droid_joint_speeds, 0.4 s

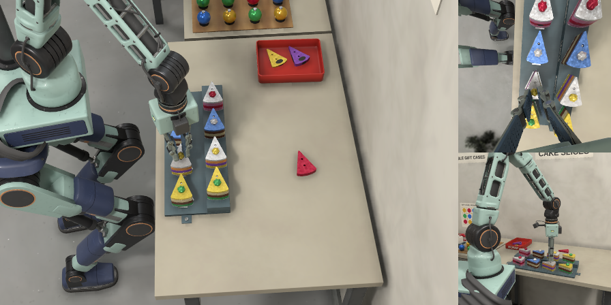R joints 39 12 -2 128 1 40 37, 303 -236 80, 0 0 -100, 98 20 0, 15. Torso joints 223. Base. Camera 248 -1153 1365, 11 56 -82, 98 -21 -2

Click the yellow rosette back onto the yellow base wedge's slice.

[0.00, 0.08, 0.00, 0.02, 0.01, -0.10, -0.01, 1.00, 0.000, 0.000, 0.000, 0.000]
